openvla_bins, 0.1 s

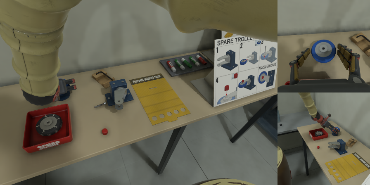R -350 -25 695, -31 -7 95, 94 -21 29, 104. Base. Camera 562, 6 -69 -72

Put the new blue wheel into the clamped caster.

128 128 129 128 128 128 151 128 128 128
